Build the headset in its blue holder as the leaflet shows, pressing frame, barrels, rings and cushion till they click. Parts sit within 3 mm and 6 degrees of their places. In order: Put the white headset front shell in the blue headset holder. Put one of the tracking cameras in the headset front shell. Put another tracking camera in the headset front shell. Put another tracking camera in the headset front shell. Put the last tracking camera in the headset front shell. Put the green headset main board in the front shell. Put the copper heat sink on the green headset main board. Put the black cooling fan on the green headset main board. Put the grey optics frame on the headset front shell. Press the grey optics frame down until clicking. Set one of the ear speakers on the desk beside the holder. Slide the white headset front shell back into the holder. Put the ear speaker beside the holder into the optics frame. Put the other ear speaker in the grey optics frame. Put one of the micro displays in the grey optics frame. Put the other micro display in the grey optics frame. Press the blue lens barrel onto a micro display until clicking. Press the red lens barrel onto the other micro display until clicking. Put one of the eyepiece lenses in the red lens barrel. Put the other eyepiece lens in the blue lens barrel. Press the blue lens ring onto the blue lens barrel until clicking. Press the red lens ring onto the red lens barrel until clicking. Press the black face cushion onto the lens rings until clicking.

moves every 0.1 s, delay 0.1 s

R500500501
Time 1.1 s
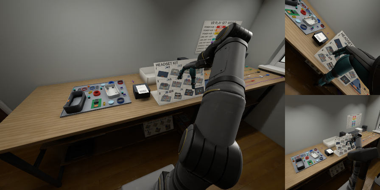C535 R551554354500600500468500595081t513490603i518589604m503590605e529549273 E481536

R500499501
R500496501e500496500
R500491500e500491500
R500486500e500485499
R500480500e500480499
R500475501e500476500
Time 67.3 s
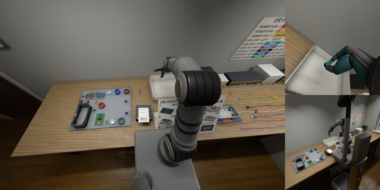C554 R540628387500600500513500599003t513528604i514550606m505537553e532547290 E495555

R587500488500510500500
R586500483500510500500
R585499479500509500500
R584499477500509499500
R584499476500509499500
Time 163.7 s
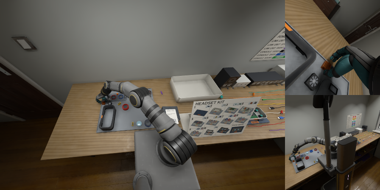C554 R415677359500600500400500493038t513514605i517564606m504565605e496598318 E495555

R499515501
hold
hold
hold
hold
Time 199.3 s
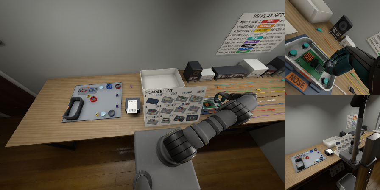C554 R649669355499600500488499599021t513522604i517556605m504556605e592592294 E495555

R499523500
hold
hold
hold
hold
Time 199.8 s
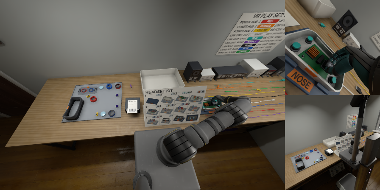C554 R649677355499600501488499599021t514522604i517556605m504556604e593598294 E495555

hold
hold
hold
hold
Rt500516495m500495498
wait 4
R499500500
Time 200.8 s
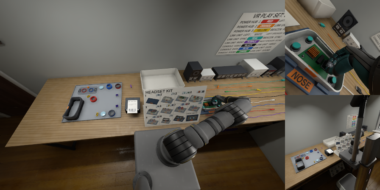C554 R649677355499600501488499599021t512522604i517556605m503556604e593598294 E495555

hold
hold
R499500501
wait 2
R498499500e498497503
R497498498500501500500
R496498498
R498499499
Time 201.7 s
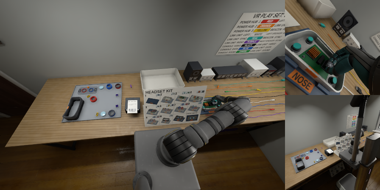C554 R648677354500600501488499599021t512522604i517556605m503556604e593597295 E495555

R499500501500501500500
R500501501
R500502502
hold
R500502501
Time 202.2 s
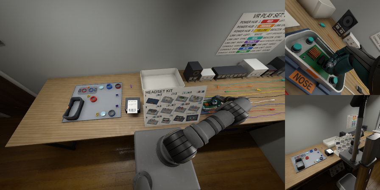C554 R648677355499600501490499599021t512522604i517556605m503556604e592596295 E495555

R500502501
R500502500
R499503500
R499503500
hold
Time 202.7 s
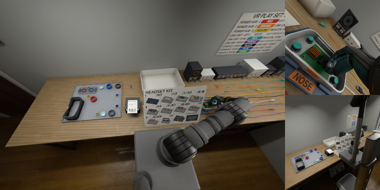C554 R648678355499600501490499599021t512522604i517556605m503556604e592597295 E495555

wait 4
Rt501508498i500495499m500497499
R500500500t500500501i500499500m500499500
Rt500499500i500501500m500501500
R500499500t500499500i500502500m500502500
R500498500t500499499i500503500m500503500
R499497500t500498500i500503500m500503500
R499494500t500498500
R499488500t500498500i500502500
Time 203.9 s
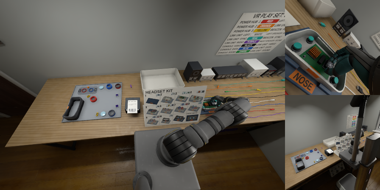C554 R648678354499600501490499599027t512519604i518559605m503559605e592597295 E495555

R500467501m500501500
R500444501i500501500
R500426500t501499500
R498418500
R495416502
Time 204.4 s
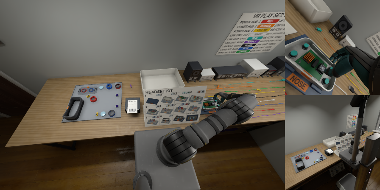C554 R648664355500600501490499599031t512518604i518561605m503561605e590588294 E495555

R490418507
R475432519
R459450531
R444471543
R437485549
